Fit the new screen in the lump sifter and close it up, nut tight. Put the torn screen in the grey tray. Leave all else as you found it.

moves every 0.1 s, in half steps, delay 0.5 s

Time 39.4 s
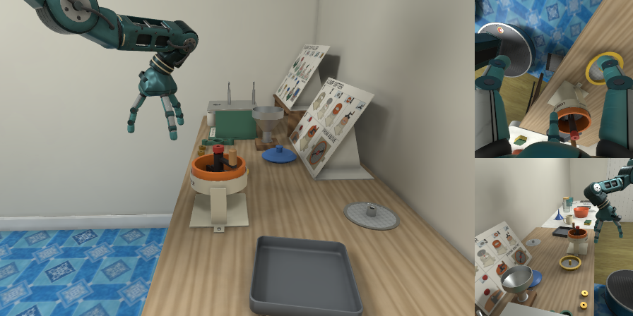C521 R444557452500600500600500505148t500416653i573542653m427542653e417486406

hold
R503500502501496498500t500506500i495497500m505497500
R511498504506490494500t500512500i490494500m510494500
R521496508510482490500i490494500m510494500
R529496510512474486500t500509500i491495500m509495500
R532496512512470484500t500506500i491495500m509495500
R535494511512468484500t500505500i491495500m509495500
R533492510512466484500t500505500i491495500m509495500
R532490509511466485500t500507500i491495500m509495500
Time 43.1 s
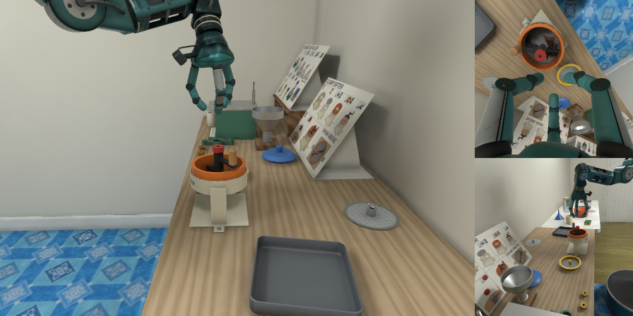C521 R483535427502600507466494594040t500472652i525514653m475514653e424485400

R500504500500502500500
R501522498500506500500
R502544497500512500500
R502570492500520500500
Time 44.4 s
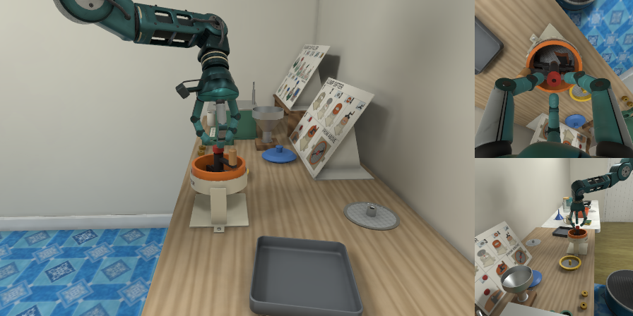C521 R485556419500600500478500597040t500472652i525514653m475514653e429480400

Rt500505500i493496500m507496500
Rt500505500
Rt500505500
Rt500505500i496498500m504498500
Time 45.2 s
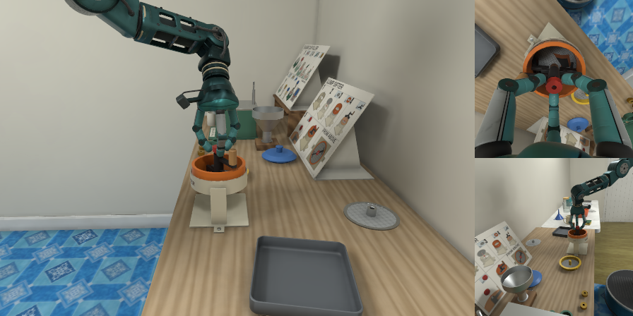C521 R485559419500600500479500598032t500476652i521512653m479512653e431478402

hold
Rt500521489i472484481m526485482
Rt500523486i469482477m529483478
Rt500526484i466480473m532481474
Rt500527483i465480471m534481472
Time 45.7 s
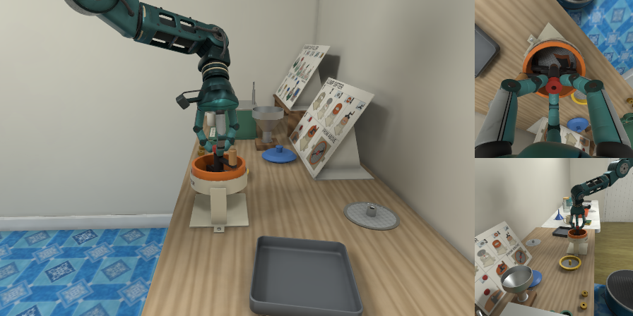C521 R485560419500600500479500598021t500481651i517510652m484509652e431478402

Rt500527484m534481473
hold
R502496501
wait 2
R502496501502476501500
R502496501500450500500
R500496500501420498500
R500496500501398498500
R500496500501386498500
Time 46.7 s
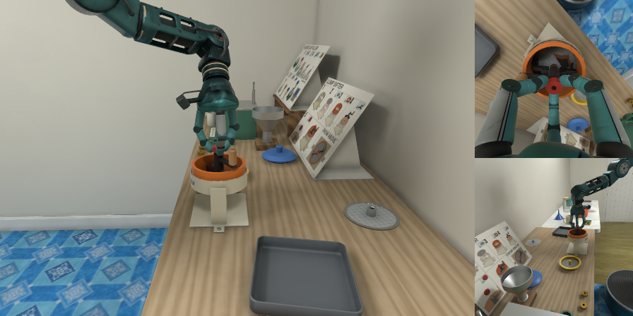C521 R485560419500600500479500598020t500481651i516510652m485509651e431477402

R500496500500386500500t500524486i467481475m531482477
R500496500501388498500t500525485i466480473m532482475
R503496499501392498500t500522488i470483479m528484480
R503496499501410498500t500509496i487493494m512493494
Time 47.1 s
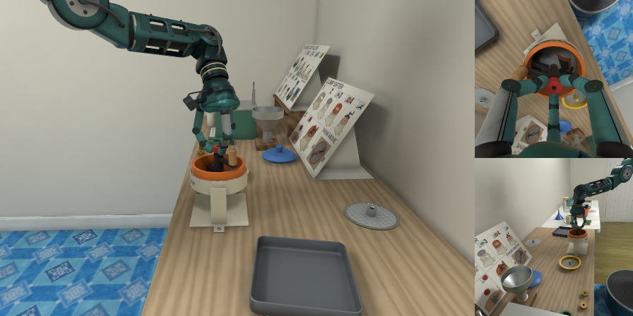C521 R485560419499600500449500586020t500481651i517510652m485509651e424486397

R503494499501436498500t500499500i500500501m500500501
R504496500501482498500t500499500i501500500m499500500
R503498499500530500500t500498500i501501499m499500499
R500500500499570502500t500497500i501500499m500500499
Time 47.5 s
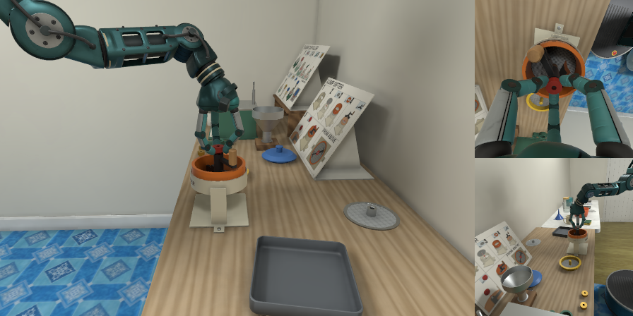C521 R485560419499600500402499521020t500481651i517510652m485509651e413497387

R499502502499596502500t500494500i504502499m496502499
R500502500500610500500t500495501i505503500m494503500
R498502499498616499500t500499502i501501500m500500501
R498500499497616501500t500502501i501500500
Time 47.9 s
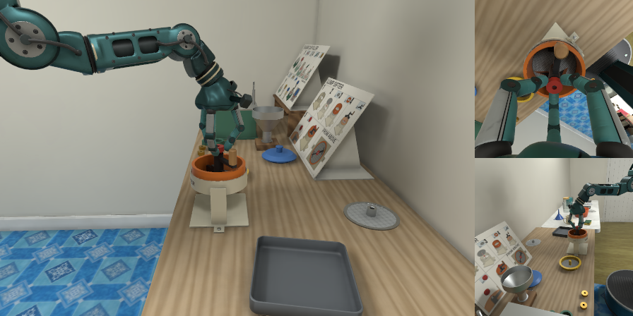C521 R485559420500600500403500476025t500480651i519511653m482510653e410500383

R501500498497614501500t500504500
R499500497497596501500t500502499i498499499m502499499
R499498497499572502500t500511496i486492494m513493493
R498498499499524502500t500503500i497498500m502499499
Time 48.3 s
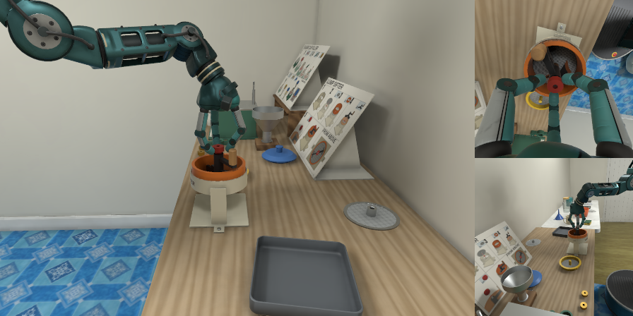C521 R485559420500600501407499537033t500475651i522513652m479512652e414496389

R498498499499474502500t500499501i501501501
R497498501500430500500t500510495i487492493m512493494
R498500499500402500500t500523487i472484482m526485482
R498500499498388499500t500530482i466480474m533481473
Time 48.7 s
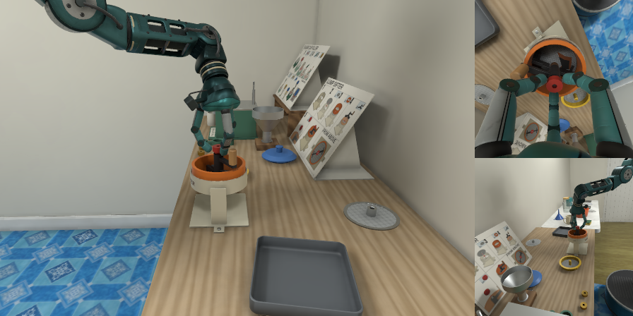C521 R485559420501600501461500592030t500477652i522513652m481511653e426484399

R499500497498386499500t500528483m531482474
R499498495500386500500m530483476
R499498495501390498500t500524486i469482478m527484479
R501498494501406498500t500511494i485491492m513492492
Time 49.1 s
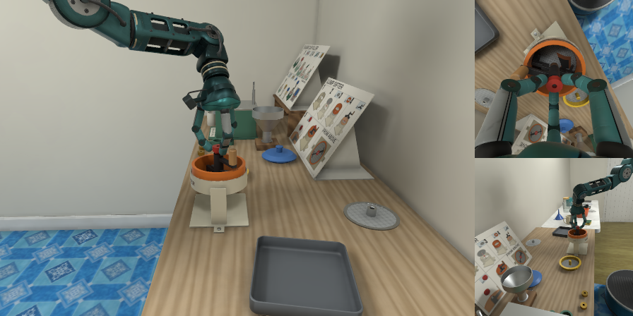C521 R485559420500600501452499588024t500479652i519511652m485509651e424486398

R503498495501428498500t500499500i500500501m501500500
R505498496501472498500t500499500i501500500m499500500
R505498496503520499500t500499500i501501500m499500500
R504500498502564501500t500498500i502501499m500500499
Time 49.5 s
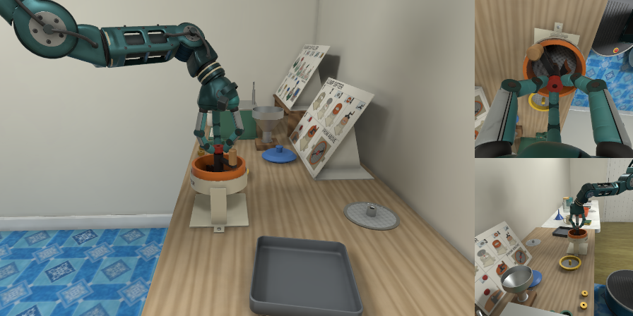C521 R485559420499600500403499524020t500481651i518511651m487507650e413497388

R501502498500592500500t500496500i503502500m499500499
R502500501500608500500i502501500
R502500501500612500500t500498501i502501502m497502501
R502500501500614500500t500502501i498499501
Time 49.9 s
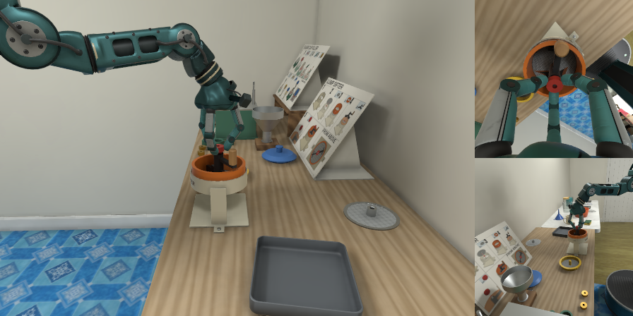C521 R485559420500600499403500475024t500479651i520511652m484509651e410499383

R500500500499614502500m497502502
R502498501497600501500t500504500i496498500
R502498501497576501500t500504500i496498500
R500498500500534500500t500501500i499500500m501499500
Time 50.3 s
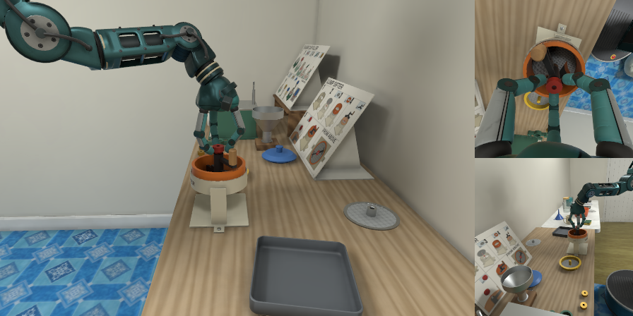C521 R485559419500600501406500534030t500476651i522513651m482510651e414496388

R498498499500484500500t500509496i488493494m513492494
R497500501500438500500t500520489i473485483m527484484
R497498501500406500500t500525485i468482477m531482478
R498498499500390500500t500522488i473484482m522487485
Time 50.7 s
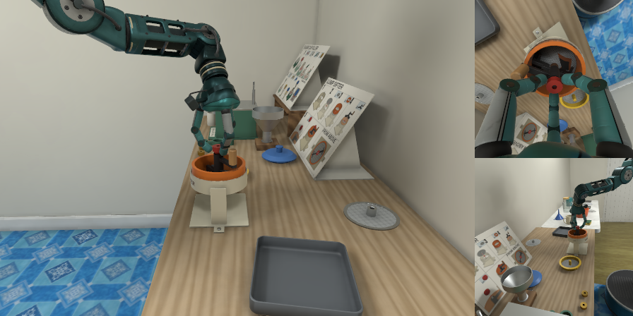C521 R485559419500600500459500591030t500478652i520512652m479512652e426484399

R499498497500386500500t500523487i472484480m523487484
R499496497500386500500t500525485i469482477m526485481
R500496496501388498500t500528483i466480473m529483477
R502496497501402498500t500515493i481489489m516491490
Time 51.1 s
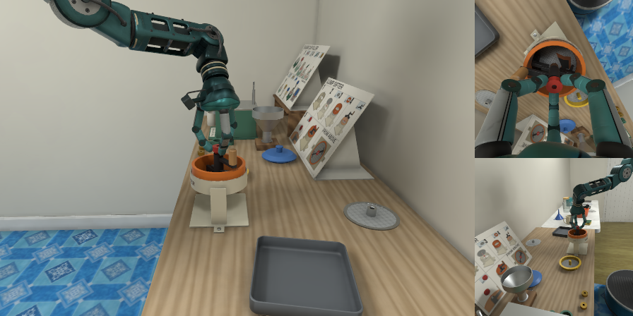C521 R485559420500600500455500589022t500480652i518511652m485509650e425485398

R502496497501422498500t500499500i500500501m500500501
R505496496i501500500m499500500
R505498496503512499500t500498500i501501500m499501500
R504500498503556499500t500498500i501501499m499500499
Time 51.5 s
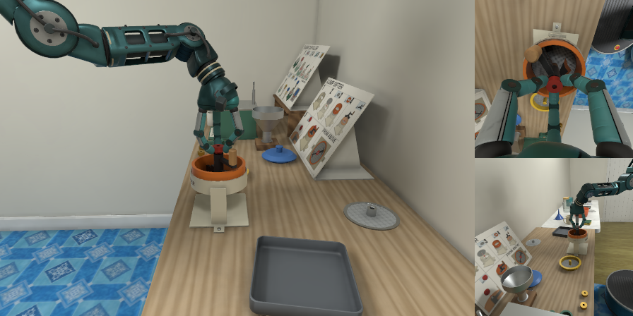C521 R485559420499600500404499528021t500481651i518510651m486508650e414496388

R502500501500588500500t500497500i502501500m500500499
R502500501500604500500t500495500i504502500m496502500
R501498503500610500500t500495501m494504501
R501500503500614500500t500503501i497498501m497502502
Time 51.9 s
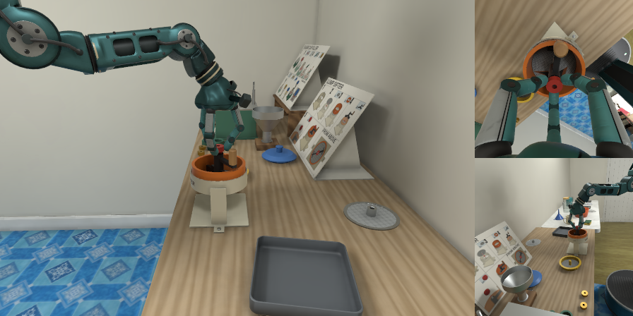C521 R485559420500600499403500475025t500479652i519511652m484509651e410499383

R502500501498616499500t500503501i497498501m498501502
R500498500497604501500t500504500m499501500
R500498500499580502500t500502499i497498499m503498499
R500498500500554500500t500512495i485491492m516491493
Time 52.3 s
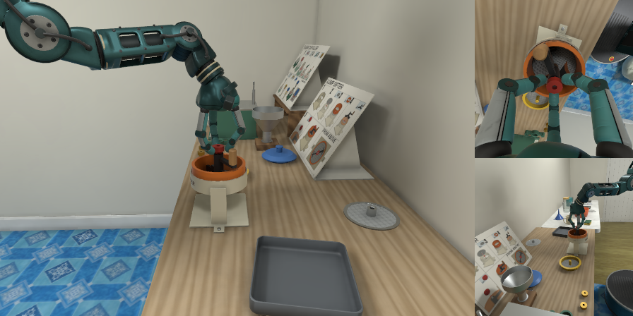C521 R485559419500600501405499530030t500476651i521512652m481511651e413497388

R500498500500526500500t500503500i499499499m504498500
Rt500498501m502499501
Rt500508497i488493495m508496497
Rt500520489i473485483m523487485
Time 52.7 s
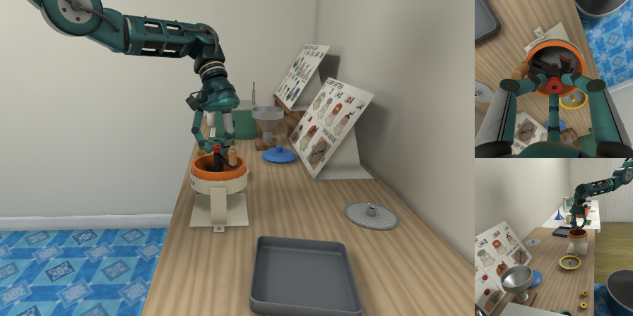C521 R485559419500600500456500590031t500477652i520512653m477513653e425485398

Rt500530481i463479471m533481473
Rt500529482
R500500500t500524486i470482478m526485481
Rt500520489i474485483m520488487
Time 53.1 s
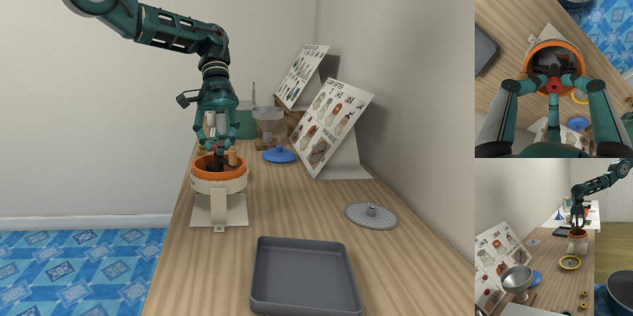C521 R485559419500600500479500598026t500479652i519511652m482510652e430478401

hold
hold
R500500500500478500500t500519490i475485484m519489488
R500500500500450500500t500517491i477486486m517490490
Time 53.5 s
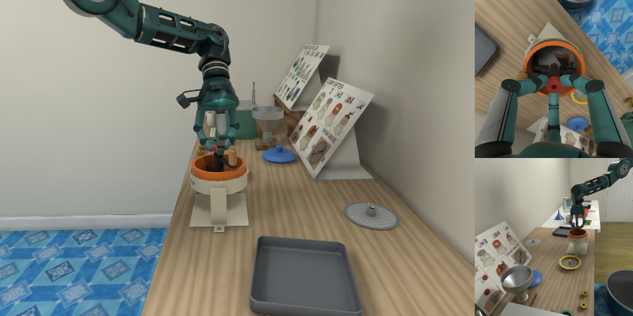C521 R485559420500600500479500598021t500481651i517510651m485508650e430478401

R500500500500420500500t500518491
R500500500500398500500t500516492i479487487m515491491
R500500500501388498500i479487487
R500500500501388498500t500518491i477486486m517490490
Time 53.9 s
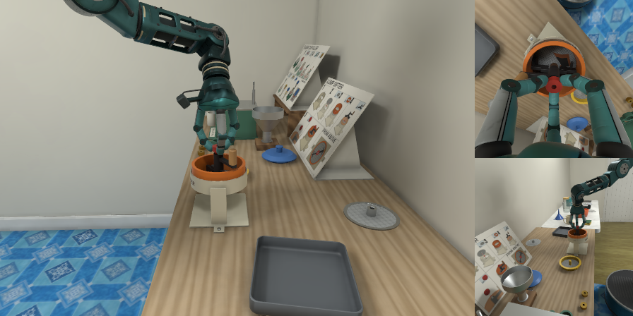C521 R485559420500600500479500598021t500480651i517510652m485509650e431478401

R501500498501388498500t500520490i475485484m519489488
R503500499501392498500t500517492i478487487m517490490
R503500499501410498500t500506497i491495496m507496497
R504498500501436498500t500499500i501500500m499500500
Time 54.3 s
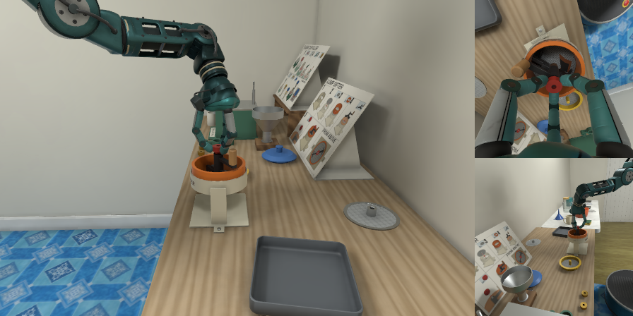C521 R485559420499600500432499573021t500480651i517510652m485509650e421490395

R504500500501482498500t500498500
R504500500500530500500t500498500i501501499m499500499
R500502500499570502500t500497500i501501499m499500499
R500502500499596502500t500495501i504502500m497502500
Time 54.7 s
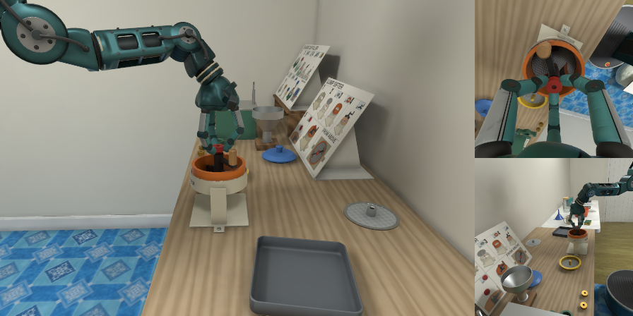C521 R485559420499600500400499501021t500481651i518510652m485509650e411498385

R500502500500610500500t500495501i504502501m494503501
R500500500500614500500t500499501i500500501m498501502
R500500500500614500500t500504501i497498501m501499502
R500498500499614502500
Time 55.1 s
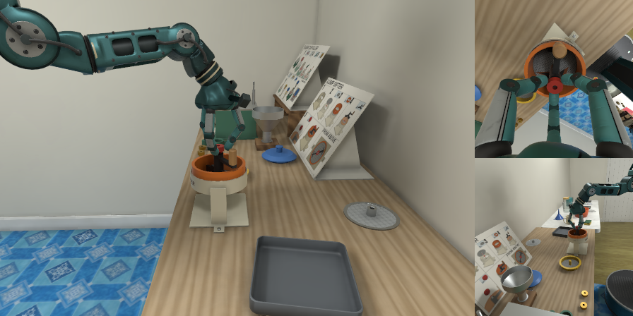C521 R485559420501600500402501479026t500479651i520511652m482510651e410499384

R500498500497596501500t500505500i495497500m504498500
R500498500497570501500t500505498i494496497m506496497
R498500499499522502500t500512494i484491492m515491492
R500498500499474502500t500519490i476486485m522487486
